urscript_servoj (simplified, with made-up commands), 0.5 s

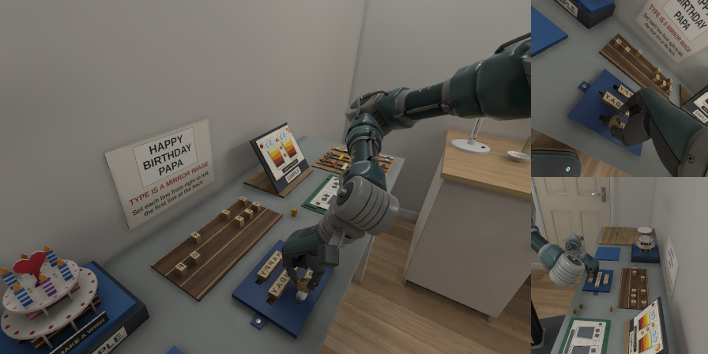R joints 56 46 -98 132 23 -92 108, 363 -91 848, -13 5 -99, 94 -30 -14, 8, tips 15 31 124, 16 63 125, 7 45 63, -10 43 56, -22 42 50. Torso joints 750. Base. Camera 344 265 1284, 24 -84 -49, -96 -28 1
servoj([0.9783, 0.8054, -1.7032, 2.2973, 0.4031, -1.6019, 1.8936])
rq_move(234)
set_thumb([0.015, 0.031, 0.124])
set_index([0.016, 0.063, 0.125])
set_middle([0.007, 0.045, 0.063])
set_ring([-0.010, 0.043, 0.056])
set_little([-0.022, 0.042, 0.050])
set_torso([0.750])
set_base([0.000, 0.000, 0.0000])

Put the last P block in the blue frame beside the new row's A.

servoj([0.9635, 0.8108, -1.7137, 2.2924, 0.3713, -1.5891, 1.8989])
rq_move(255)
set_thumb([0.016, 0.041, 0.121])
set_index([0.017, 0.053, 0.122])
set_ring([-0.010, 0.044, 0.056])
